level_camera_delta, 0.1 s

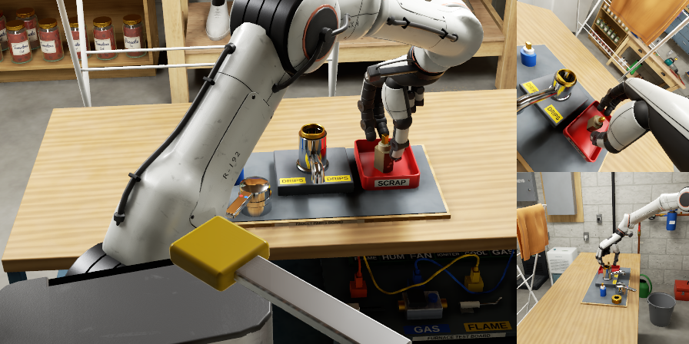R 203 784 1308, 0 100 0, -33 0 94, 52, tips 21 29 177, 34 103 178, 9 102 178, -14 60 84, -31 58 75. Camera 858, -2 54 84, 100 3 0

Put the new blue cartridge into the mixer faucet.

R498462500500502500511t500494500i500506500m500506501r500497507l501498507
